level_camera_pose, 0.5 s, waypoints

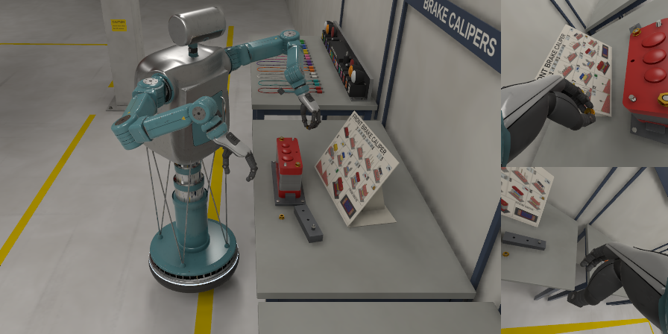R -28 756 1176, 0 100 0, 91 0 -42, 59, tips 15 10 125, 24 84 125, 6 84 125. L 257 880 1747, 0 100 0, -73 0 69, 10, tips 15 -33 124, 23 -58 125, 6 -60 125. Base. Camera 1074, 1 53 85, 100 -1 0
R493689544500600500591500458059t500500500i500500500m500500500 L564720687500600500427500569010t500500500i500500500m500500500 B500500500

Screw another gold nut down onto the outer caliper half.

Rt500501500 L564720687500600500427500569000t499492498i500502499m500506498 B549360605
